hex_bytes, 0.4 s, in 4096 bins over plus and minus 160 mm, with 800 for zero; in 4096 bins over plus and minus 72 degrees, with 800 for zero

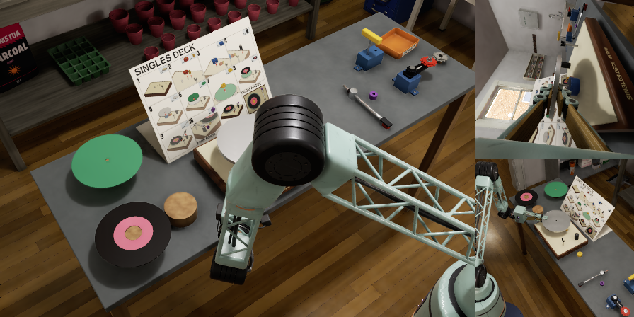R 45 1062 880, 16 3 99, 0 100 -3, 11. Camera 1207, 1 76 64, 100 -1 0

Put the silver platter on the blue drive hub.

80685F80D800800800FFF
